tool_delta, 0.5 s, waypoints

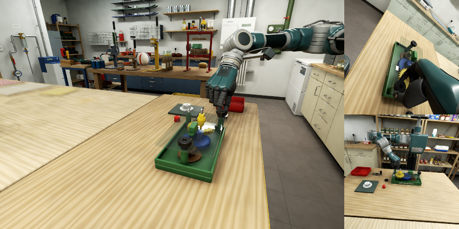R 157 201 521, 0 100 1, -60 1 -80, 13, tips 17 27 124, 15 67 125, 7 45 63, -10 42 57, -22 41 52. Base. Camera 290, 0 37 93, 100 1 0

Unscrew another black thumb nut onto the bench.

R498502498499500369487t498515496i502487496m500500500r501499500l500500500 B500500500
